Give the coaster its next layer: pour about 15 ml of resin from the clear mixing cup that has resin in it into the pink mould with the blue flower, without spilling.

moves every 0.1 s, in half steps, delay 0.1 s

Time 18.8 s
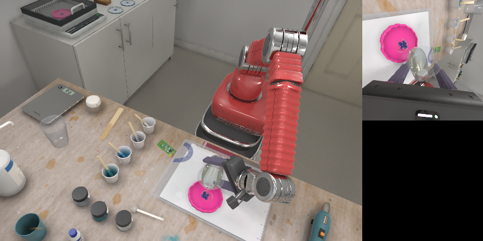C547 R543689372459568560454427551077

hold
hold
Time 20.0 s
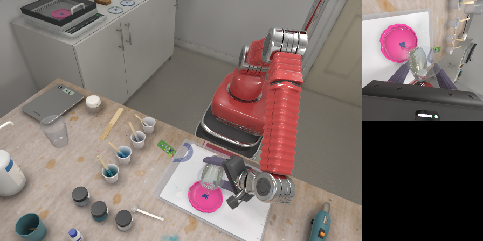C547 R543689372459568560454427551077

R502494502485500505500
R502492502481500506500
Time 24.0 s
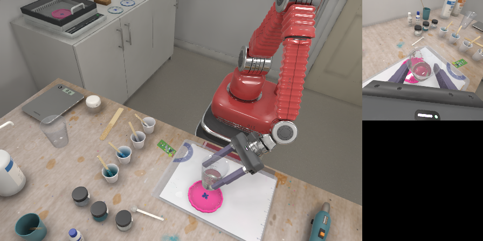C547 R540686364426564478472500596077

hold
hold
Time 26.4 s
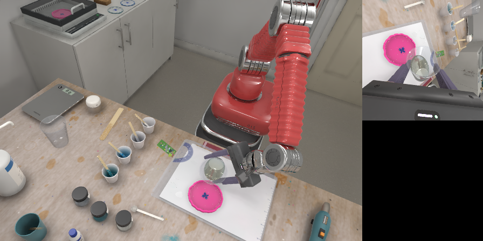C547 R543687372450578539462440570077

R500504502527500490500
R500506500525500491500
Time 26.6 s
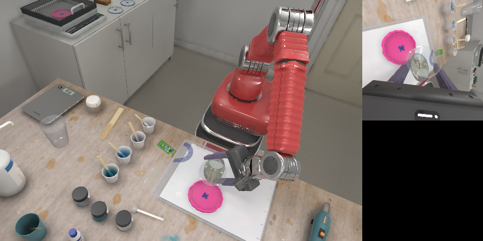C547 R543687372453575546459435564077

R500504500523500493500
R500502502519500494500
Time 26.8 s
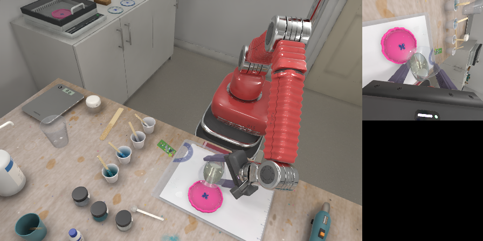C547 R543688372456573553457431558077

R500500502515500495500
R500498500511500496500
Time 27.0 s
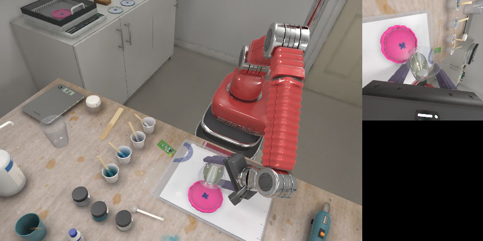C547 R543689372457570558455428554077

R500496498509500496500
R500496500507500496500
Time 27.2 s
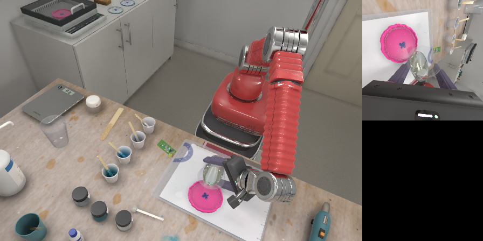C547 R543689372458568560454427551077

R500496502506500499500
R500496500
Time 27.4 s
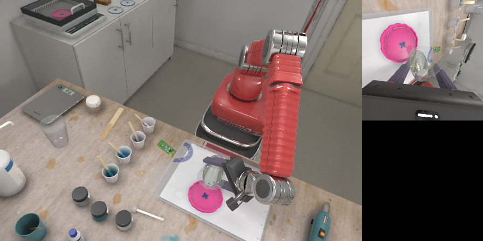C547 R543689372459567562453426549077

hold
hold
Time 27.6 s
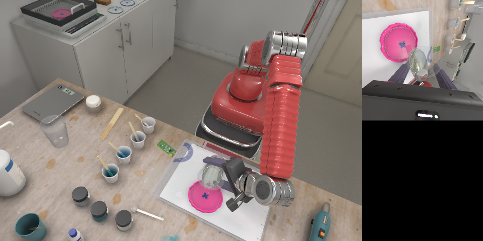C547 R543689372459567562453426548077

hold
hold
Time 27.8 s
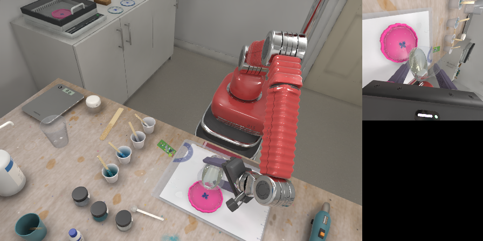C547 R543689372459567562453426549077

hold
R500498502496500501500
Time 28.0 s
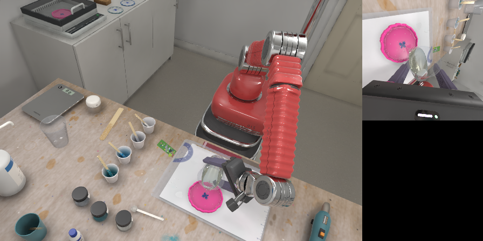C547 R543689372459567562453426549077

R500498502491500504500
R500496502485500505500
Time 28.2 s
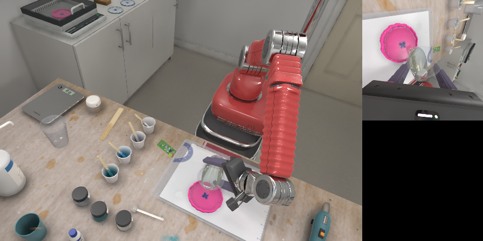C547 R543689372459568561454427550077

R502494502481500506500
R502492502481500506500
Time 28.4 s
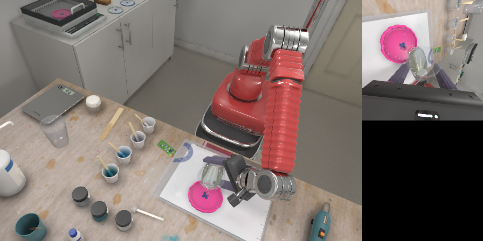C547 R543689372457570557456429554077

R502492502483500508500
R500492500487500505500
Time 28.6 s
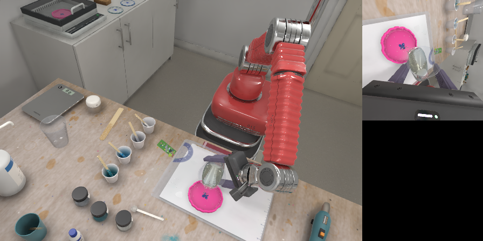C547 R544688372455573552457432559077

R500492500491500504500
R498494500495500503500
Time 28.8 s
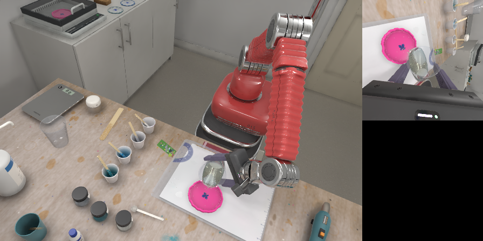C547 R544688372454574548458434562077

R500496500496500503500
R500496500496500501500
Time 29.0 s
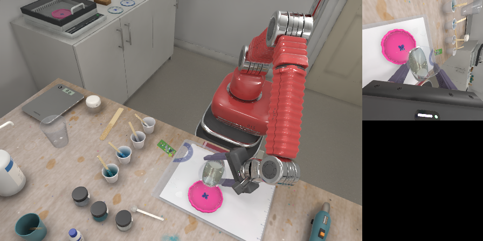C547 R543688372453575547459434563077

R500496502496500501500
R500496502
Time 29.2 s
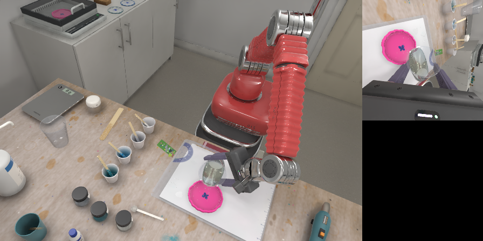C547 R543688372453575546459435564077

R502496500498500500500
R502496500496500501500
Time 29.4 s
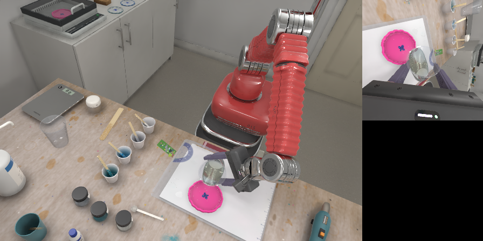C547 R543687372453575546460435565077

hold
R500494500496500503500
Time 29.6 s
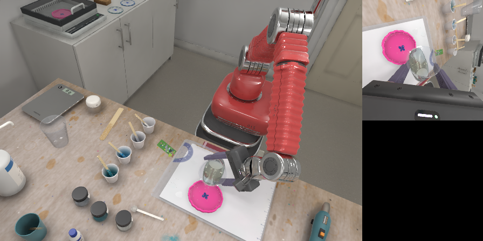C547 R543687372452576544460436566077

R500494500495500503500
R500494500493500504500
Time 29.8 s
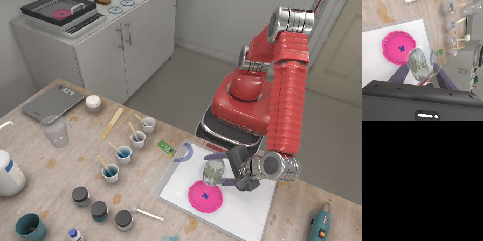C547 R543687372452576543461437567077

R500494500491500504500
R500494500487500505500
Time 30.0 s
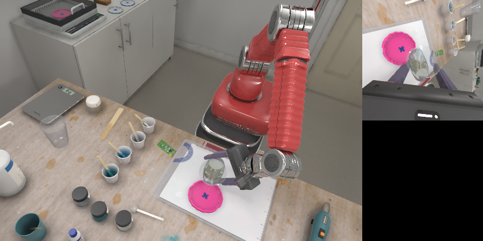C547 R543687372451577541461438569077

R500492498481500506500
R499492496475500509500
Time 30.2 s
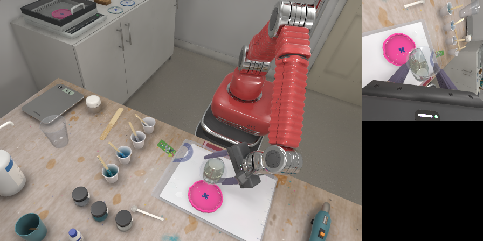C547 R543687372449578537463442572077

R499490494470500512500
R499492494468500513500
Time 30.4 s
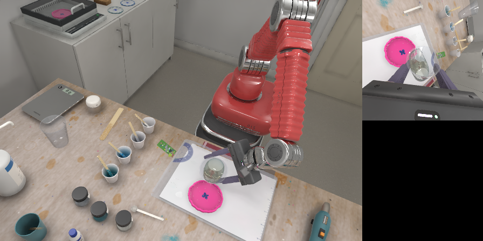C547 R543686371446579529465447577077

R499492494467500511500
R498494492468500513500
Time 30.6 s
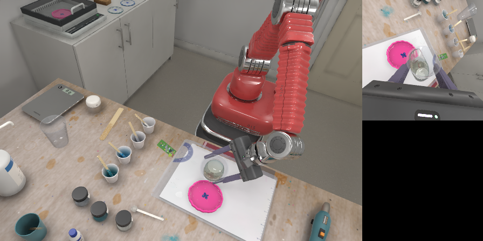C547 R543686370442579520467455583077

R496494491468500513500
R496496489468500513500
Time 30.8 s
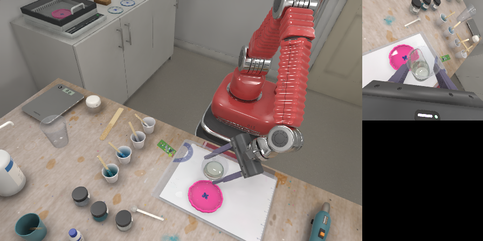C547 R542685369439578510469464588077

R496496489470500512500
R495498487470500512500
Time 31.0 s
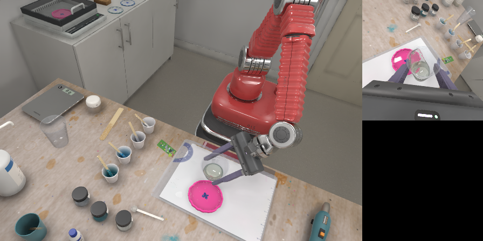C547 R542685368435576501470473592077

R495500487468500513500
R497500486469500510500
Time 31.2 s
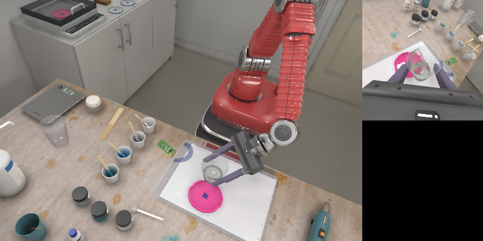C547 R541686367432573493472482594077

R498498488473500510500
R498500492481500508500
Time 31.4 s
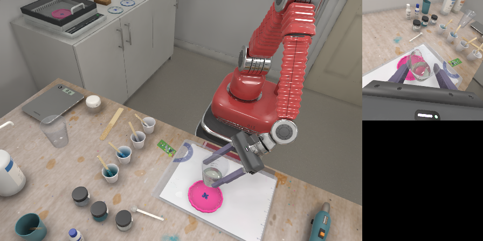C547 R541686365429569485472492596077

R499500494487498505500
R499498496493500504506
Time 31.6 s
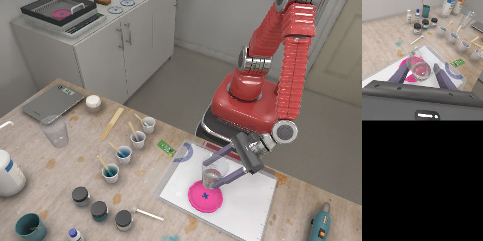C547 R541686364427566481472497596077

R498496498494500501500
hold
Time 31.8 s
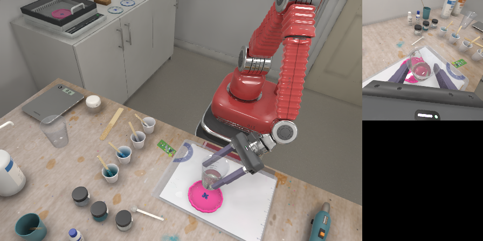C547 R540686364426564479472499596077

hold
hold
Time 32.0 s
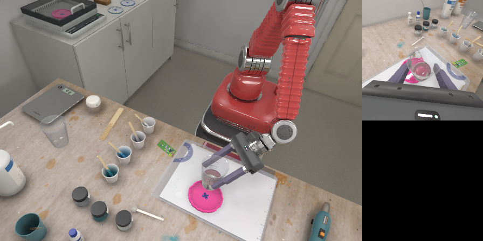C547 R540686364427564478471500596077

hold
hold
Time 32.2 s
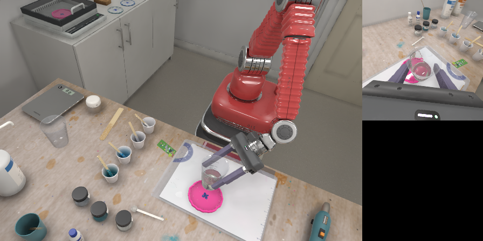C547 R540686364427564478471500596077

hold
hold
